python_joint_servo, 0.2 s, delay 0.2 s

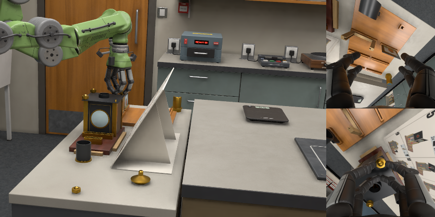R joints -47 33 48 21 135 127 -147, 467 222 170, 0 0 -100, 86 -51 0, 17, tips 18 -16 146, 18 17 146, -18 5 143, -18 -6 143. L joints 39 -12 63 70 60 -144 -48, 439 467 172, 18 8 -98, -38 92 0, 93, tips 18 54 147, 18 -54 146, -18 -54 147, -18 54 147. Torso joints 763. Base. Camera 768 -1437 543, -7 97 -25, 99 9 6
right.servo_j([-0.825, 0.574, 0.830, 0.372, 2.356, 2.221, -2.566])
right.gripper.move(0.017)
right.move_thumb(0.018, -0.016, 0.146)
right.move_index(0.018, 0.017, 0.146)
right.move_middle(-0.018, 0.005, 0.143)
right.move_ring(-0.018, -0.006, 0.143)
left.servo_j([0.675, -0.204, 1.108, 1.227, 1.051, -2.512, -0.836])
left.gripper.move(0.093)
left.move_thumb(0.018, 0.054, 0.147)
left.move_index(0.018, -0.054, 0.146)
left.move_middle(-0.018, -0.054, 0.147)
left.move_ring(-0.018, 0.054, 0.147)
torso.move(0.763)
base.move(0.000, 0.000, 0.000)

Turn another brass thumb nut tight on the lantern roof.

right.servo_j([-0.850, 0.621, 0.677, 0.525, 2.303, 2.297, -1.696])
right.gripper.move(0.002)
right.move_thumb(0.018, 0.000, 0.140)
right.move_index(0.018, -0.004, 0.137)
right.move_middle(-0.018, -0.006, 0.138)
right.move_ring(-0.018, 0.005, 0.138)
left.servo_j([0.673, -0.202, 1.106, 1.226, 1.049, -2.510, -0.835])
left.move_index(0.018, -0.055, 0.146)
left.move_middle(-0.018, -0.055, 0.147)
left.move_ring(-0.018, 0.055, 0.147)
